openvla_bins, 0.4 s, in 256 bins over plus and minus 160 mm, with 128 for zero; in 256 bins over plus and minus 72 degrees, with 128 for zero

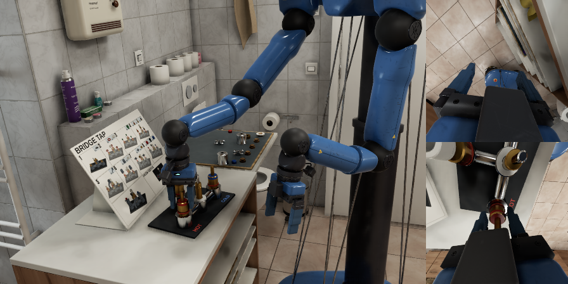R -91 183 1166, 6 93 35, 99 -2 -13, 45. L 186 214 1069, -11 96 27, -44 -29 85, 94. Base. Camera 1564, -7 -93 -36

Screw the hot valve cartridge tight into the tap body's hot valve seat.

128 128 128 127 109 121 123 128 128 128 128 128 128 255 128 128 128
